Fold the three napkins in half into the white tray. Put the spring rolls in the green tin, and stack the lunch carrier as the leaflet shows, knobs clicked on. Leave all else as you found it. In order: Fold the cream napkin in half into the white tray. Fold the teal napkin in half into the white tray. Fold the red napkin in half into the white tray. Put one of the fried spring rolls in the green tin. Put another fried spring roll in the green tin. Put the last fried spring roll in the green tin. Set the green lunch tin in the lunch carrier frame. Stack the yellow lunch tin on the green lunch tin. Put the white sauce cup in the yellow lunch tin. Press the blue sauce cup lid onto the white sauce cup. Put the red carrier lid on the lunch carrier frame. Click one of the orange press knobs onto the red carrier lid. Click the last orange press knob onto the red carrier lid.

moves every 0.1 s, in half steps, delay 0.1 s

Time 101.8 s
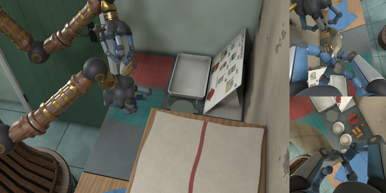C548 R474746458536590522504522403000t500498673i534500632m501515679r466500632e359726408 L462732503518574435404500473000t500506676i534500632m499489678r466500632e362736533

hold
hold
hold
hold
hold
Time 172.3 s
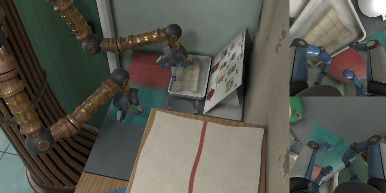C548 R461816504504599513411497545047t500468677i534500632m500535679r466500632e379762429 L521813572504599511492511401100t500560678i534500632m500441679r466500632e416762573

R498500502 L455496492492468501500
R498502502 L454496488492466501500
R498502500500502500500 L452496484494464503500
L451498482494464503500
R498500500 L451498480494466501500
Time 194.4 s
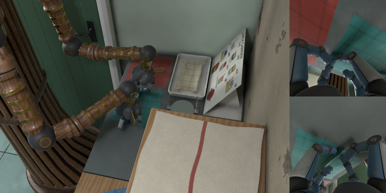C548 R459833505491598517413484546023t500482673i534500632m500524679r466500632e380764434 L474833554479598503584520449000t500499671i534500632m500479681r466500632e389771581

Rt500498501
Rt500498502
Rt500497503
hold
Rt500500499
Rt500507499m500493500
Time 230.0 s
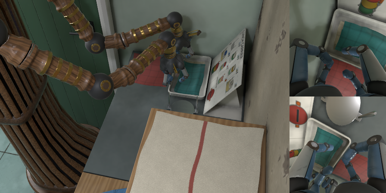C548 R522812554516599506417510555047t500468677i534500632m500535679r466500632e438737475 L536812602519597518575498434046t500532677i534500632m500466679r466500632e421760573

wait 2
R486498500502498500500 L484496502
R474498503 L468496504
R461500509500498502500 L453496508500498500500
R451500511 L445494511498498500500
R445502513500496502500 L435496515
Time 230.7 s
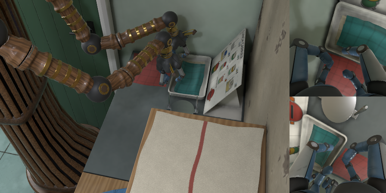C548 R516812556515599507416509554047t500468677i534500632m500535679r466500632e436739473 L529812604519597518576497435046t500532677i534500632m500466679r466500632e415763574

R440506516501494504500 L428498518498498502500
R434508519501494506500 L426498518
R430510523501496506500 L423500516501500504500
R429516530501494508500 L420506519501500504500
R426524538501492510500 L419510517501500504500
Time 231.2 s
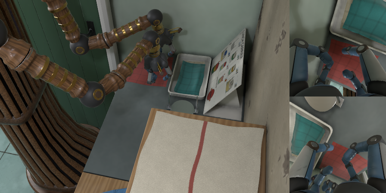C548 R499814562511599508414505551047t500468677i534500632m500535679r466500632e429746472 L509811609517597518576498435046t500532677i534500632m500466679r466500632e398769582

R435530541501494510500 L427514516501500506500
R446536537501496508500 L439516514
R463540527 L457516510501498506500
R478540517 L471514506
R489538511 L482512500501500504500
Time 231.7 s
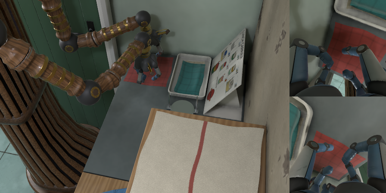C548 R485824571504600509412499547047t500468677i534500632m500535679r466500632e424749478 L493816613514597518577501436047t500532677i534500632m500465679r466500632e382772590

R493532507 L490508499
R494522503 L494504501
R496514499
R498508498
R498506498
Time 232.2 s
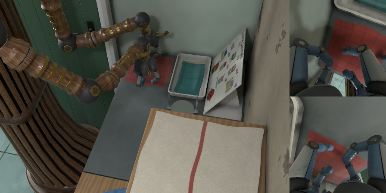C548 R484832573504599509412499547047t500468677i534500632m500535679r466500632e423750480 L491818613512597518577502436047t500532677i534500632m500465679r466500632e380772591

hold
hold
R497500494 L497500496498500502500
R497500490
R496500488m501500501 L499498496498498500500
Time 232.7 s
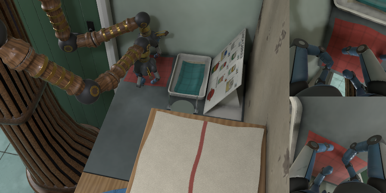C548 R484832573504599510412499547047t500468677i534500632m499535679r466500632e423750480 L491818613511598518577503436047t500532677i534500632m500465679r466500632e381772591

R496500488500498500500m503500501 L499500496
R494500489m505501501 L499500496498498500500
R494500489m508501501 L499500494
R496500488m508502501 L499500494498498500500
R496500488m507503500 L497500494496498503500
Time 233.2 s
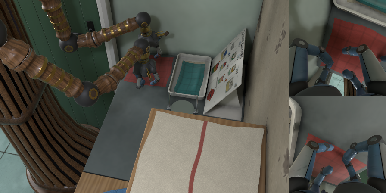C548 R483832570504599510411499546047t500468677i534500632m501534679r466500632e421751478 L491818612511598516578502437047t500532677i534500632m500465679r466500632e382772590

R494500489m505503500 L497500496496498503500
R494500489m502503500 L499502496
R494500487m497502501 L499502494496498501500
R494500487m493501501 L497500494
R494500487m492499501 L497500494496498503500
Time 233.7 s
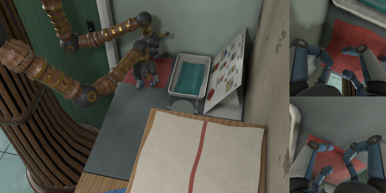C548 R482832567504599510411499546049t500468677i534500632m501536679r466500632e420753476 L491819611509599513579501438047t500532677i534500632m500465679r466500632e383772590

R496500488m494498500e503498492 L499502494496498503500
R496500488m498497500 L499502494496498503500
R498500488m504496499 L499504494496498503500
R496500488m511495499 L499502494496498503500
R496500486m511496499 L499500496496498501500
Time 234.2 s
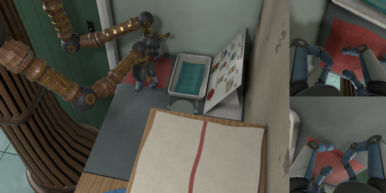C548 R481832565504599510411499546046t500468677i534500632m495534679r466500632e418753473 L491821610506599510580501440047t500532677i534500632m500465679r466500632e385771589

R496500486m511499499 L499502494496496501500
R494500487m510502499 L499504494496496503500
R494500489m502504500 L499502494496498503500
R496498488m496504501 L497502494496498503500
R496498488t500501499m494503502 L497504494496498503500
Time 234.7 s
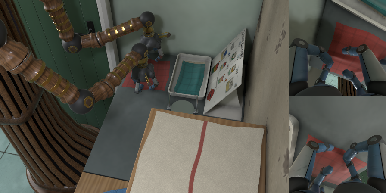C548 R481832562504599510411499546045t500468677i534500632m506533677r466500632e416755471 L491822609504600506581500442047t500532677i534500632m500465679r466500632e387771588

R494498489 L499504494496498503500
R494500489t500499500m498501501 L501504494496496503500
R494500489t500499501 L501504492495496505500
R494500489 L499504492495498505500
R494500489 L499504494496498503500
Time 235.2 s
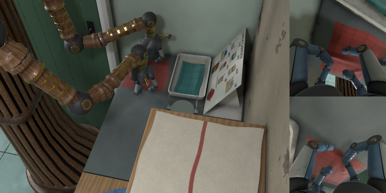C548 R480832559504599510411499546047t500468677i534500632m499534679r466500632e415756469 L492823607500600502583501444047t500532677i534500632m500465679r466500632e390771587

R494500489 L499504494496498503500
R496500488m504502501 L499504492494498503500
R496500488m506502501 L499504492494496503500
R496500488m508503501 L499504494497496504500
R496500488m509503501 L499504494497498504500
